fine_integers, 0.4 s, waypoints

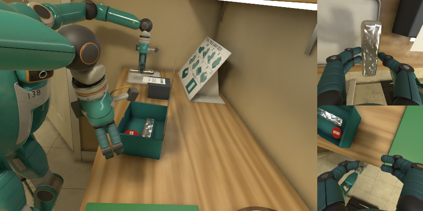R 428 -232 153, 18 25 -95, 42 -89 -16, 45, tips 0 -32 130, 12 30 131, -12 30 130. L 427 526 80, 0 -12 -99, 8 -99 12, 38, tips 0 28 145, 12 -27 147, -12 -27 146. Base. Camera 516 -632 466, 2 89 -46, 99 3 11
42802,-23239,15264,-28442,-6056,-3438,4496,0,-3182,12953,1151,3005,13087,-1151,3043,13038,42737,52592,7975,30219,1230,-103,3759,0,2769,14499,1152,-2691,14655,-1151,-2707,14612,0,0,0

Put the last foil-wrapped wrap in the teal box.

42810,-23255,15233,-28437,-6052,-3439,4505,0,-3210,13032,1151,3079,13071,-1152,3043,13071,42289,50494,15458,30229,2068,-96,2315,0,2216,14359,1151,-2198,14485,-1151,-2299,14537,4,4,0
